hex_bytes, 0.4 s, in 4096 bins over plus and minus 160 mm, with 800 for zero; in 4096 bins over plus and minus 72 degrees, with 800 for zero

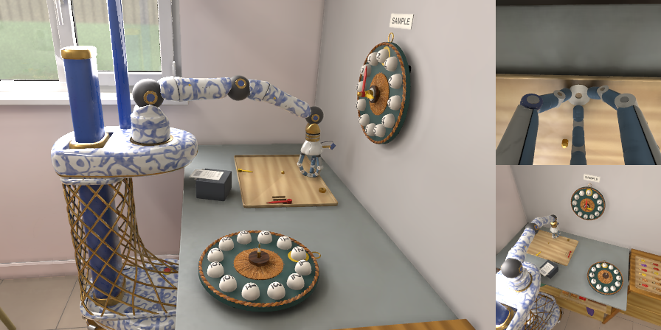R 287 641 1490, 3 100 1, -39 2 -92, 27, tips 0 -21 146, 21 12 146, -17 10 147. Base. Camera 660, 1 38 92, 100 -3 0

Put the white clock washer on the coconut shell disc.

80784C732800800800EE28008557E07947C87D383C7DB7D5800800800
